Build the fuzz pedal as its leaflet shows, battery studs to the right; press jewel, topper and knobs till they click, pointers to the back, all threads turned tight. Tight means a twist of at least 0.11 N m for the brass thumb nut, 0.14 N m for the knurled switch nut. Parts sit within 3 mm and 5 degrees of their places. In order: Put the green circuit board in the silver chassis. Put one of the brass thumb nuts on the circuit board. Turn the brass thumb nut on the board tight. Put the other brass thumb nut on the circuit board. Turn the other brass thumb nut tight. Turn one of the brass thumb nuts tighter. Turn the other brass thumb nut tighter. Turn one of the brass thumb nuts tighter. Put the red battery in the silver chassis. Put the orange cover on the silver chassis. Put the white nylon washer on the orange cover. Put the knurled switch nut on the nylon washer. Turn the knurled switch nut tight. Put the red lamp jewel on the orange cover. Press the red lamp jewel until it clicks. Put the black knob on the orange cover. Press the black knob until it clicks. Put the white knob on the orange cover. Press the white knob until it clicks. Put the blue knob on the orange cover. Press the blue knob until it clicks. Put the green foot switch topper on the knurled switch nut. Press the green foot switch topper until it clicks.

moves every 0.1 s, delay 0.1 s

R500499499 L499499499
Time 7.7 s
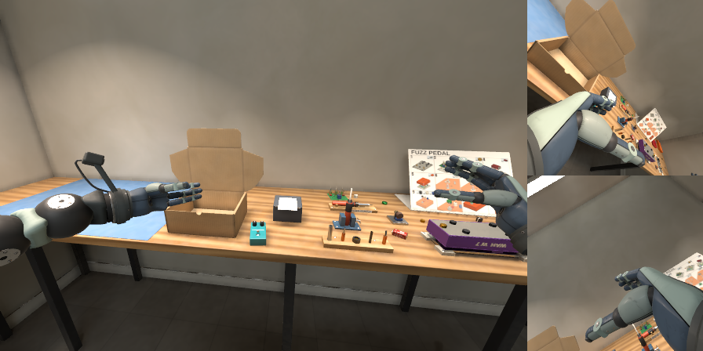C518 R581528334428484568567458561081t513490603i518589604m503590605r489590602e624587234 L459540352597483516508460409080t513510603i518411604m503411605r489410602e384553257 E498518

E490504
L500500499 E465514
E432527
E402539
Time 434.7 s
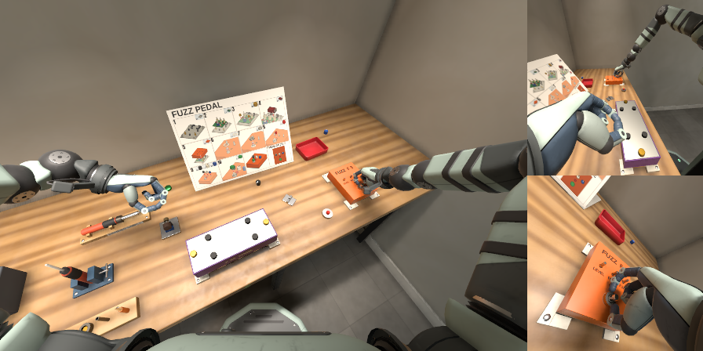C551 R586650354500600500491500600005t505526591i522551593m505537560r492534554e593544288 L438603307550567444425500434000t514466590i516458592m505463556r492465550e394528266 E500552

Rt509504498i495496498
Rt510504498
hold
Rt506498499i499502499
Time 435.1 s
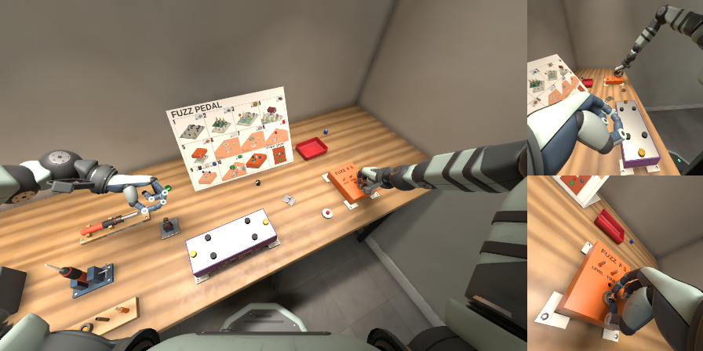C551 R587650354500600500491500600008t512525591i515553593m505537560r492534554e592544288 L437603307550567444425500434000t514466590i516458592m505463556r492465550e394528265 E500552

Rt504497499i499505499
R499499499t502497500
Rt496498500i503503500
Rt491500500i509499500
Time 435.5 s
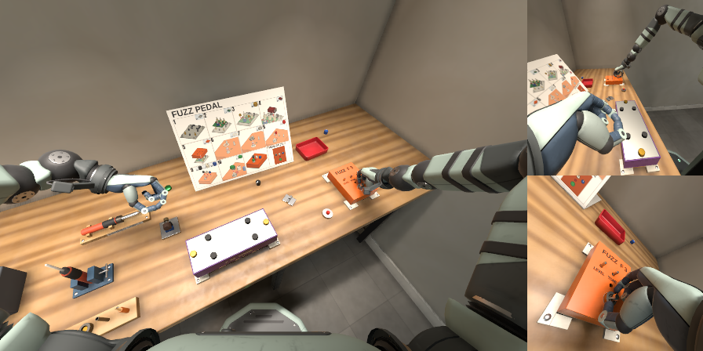C551 R586650354500600500491500600013t515522590i515558592m505537560r492534554e593544288 L438603307550567444425500434000t514466590i516458592m505463556r492465550e394528266 E500552

Rt488502500i512496500
Rt490503500i508495500
Rt496504500i503495500
Rt502506499i498494499
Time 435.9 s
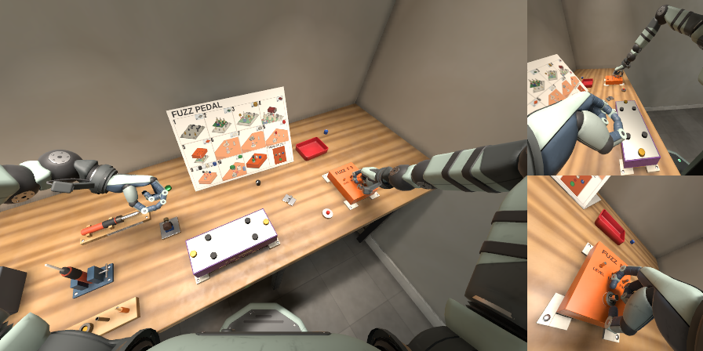C551 R586650354500600500492500600009t503524590i526554592m505537560r492534554e592544288 L438603307550567444425500434000t514466590i516458592m505463556r492465550e394528265 E500552

Rt505508499i496493498
Rt505505499i496494498
Ri497496499
Rt505503498i496497498
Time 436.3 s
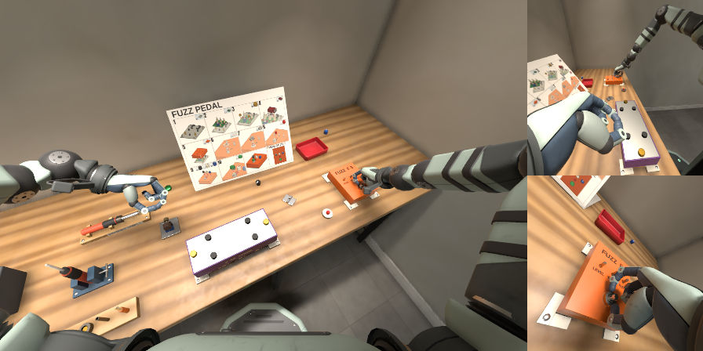C551 R586649354500600500492500600003t504528591i524550592m505537560r492534554e592544288 L438603307550567444425500434000t514466590i516458592m505463556r492465550e394528266 E500552

R500499499t507503498i496497498
Rt508503498i495497498
Rt508502499i495497498
Rt505501499i495498498
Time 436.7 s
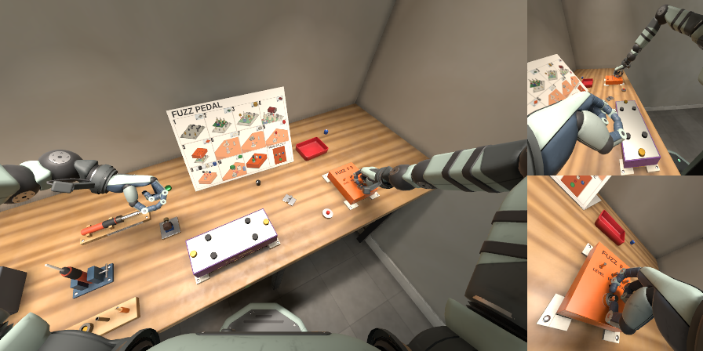C551 R586649354500600500491500600003t510528590i520551592m505537560r492534554e593544288 L438603307550567444425500434000t514466590i516458592m505463556r492465550e394528265 E500552

Rt505501499i496497498
hold
Rt501495501i498505501
Rt501494501i499508501
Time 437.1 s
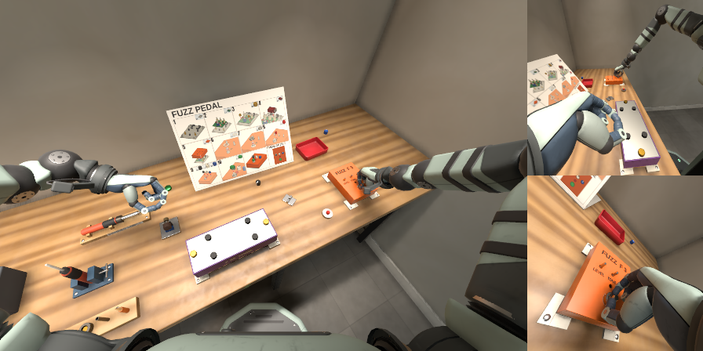C551 R586649354500600500492500600002t516528589i516549591m505537560r492534554e592544288 L438603307550567444425500434000t514466590i516458592m505463556r492465550e394528266 E500552

Rt500493501i498509501
Rt498496501i502505501
Rt493499500i507501500
R500500499t488501500i510498500
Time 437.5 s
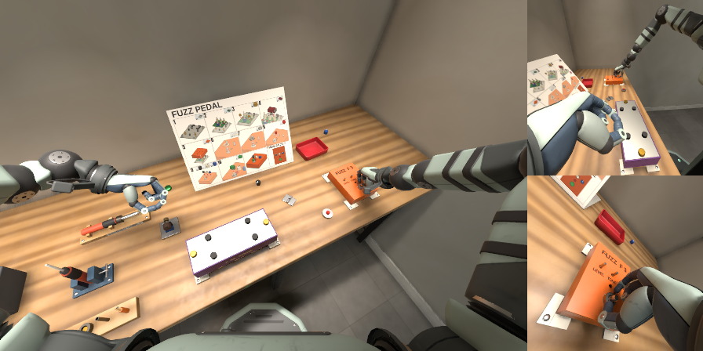C551 R586649354500600500492500600013t513522590i517558592m505537560r492534554e592544288 L438603307550567444425500434000t514466590i516458592m505463556r492465550e394528266 E500552

Rt488503500i509496500
Rt493504500i505495500
Rt499505499i500494499
Rt504507499i497493498
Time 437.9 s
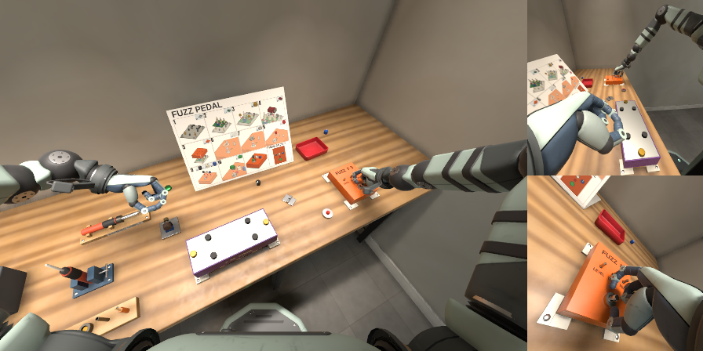C551 R586649354500600500492500600008t502525590i526553592m505537560r492534554e592544288 L438603307550567444425500434000t514466590i516458592m505463556r492465550e394528265 E500552

Rt505507499i496493498
Rt505504500i497496499
Rt504501500i498499500
Ri498501500
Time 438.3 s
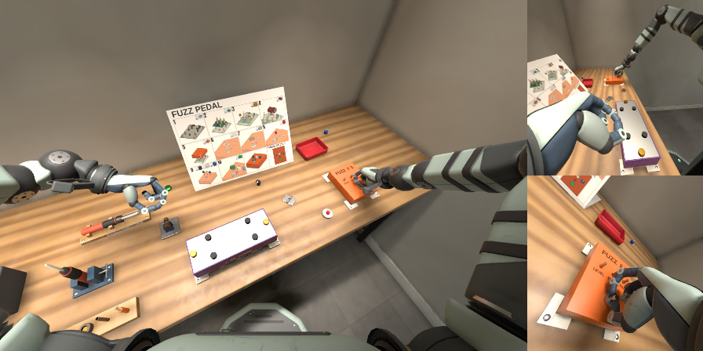C551 R587650354500600500492500600000t507531590i522546590m505537560r492534554e592544288 L438603307550567444425500434000t514466590i516458592m505463556r492465550e394528266 E500552

Rt504499499i498501500
Rt505499499i497501500
Rt505500499i496501500
Rt505500499
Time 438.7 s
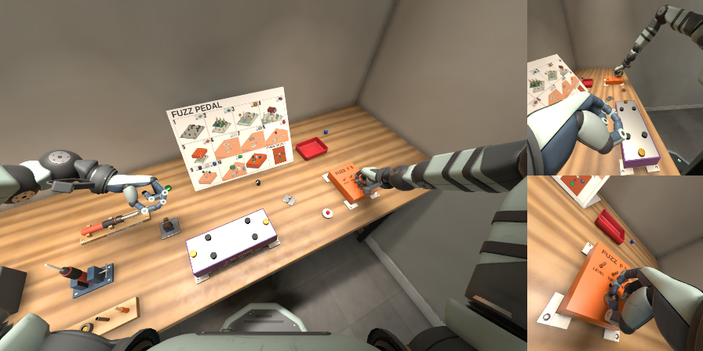C551 R586650354500600500492500600001t512529589i519547590m505537560r492534554e592544288 L438603307550567444425500434000t514466590i516458592m505463556r492465550e394528266 E500552

Rt504501499i497501500
hold
Rt501494502i499507502
Rt500492502i498509502
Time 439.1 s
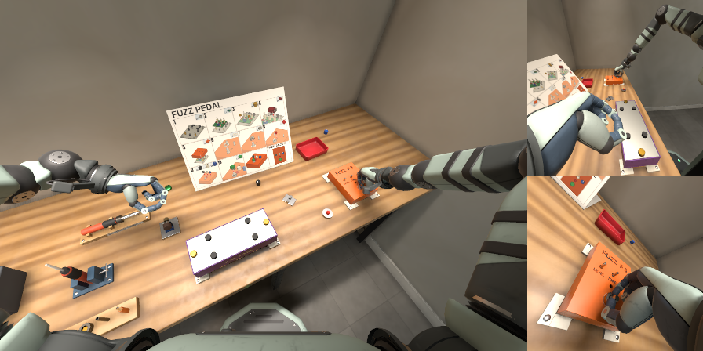C551 R586649354500600500492500600002t516529589i515549591m505537560r492534554e593544288 L438603307550567444425500434000t514466590i516458592m505463556r492465550e394528266 E500552

Rt499493501i500508501
Rt494497500i504504500
Rt490500500i510499500
Rt488502500i511496500
